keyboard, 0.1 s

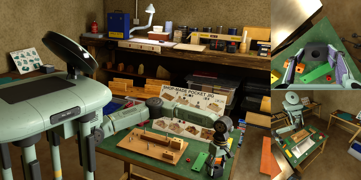R 413 811 1033, 0 100 0, -91 0 -42, 69. Base. Camera 1691, 1 36 93, 100 -2 0

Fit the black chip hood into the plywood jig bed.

> x37
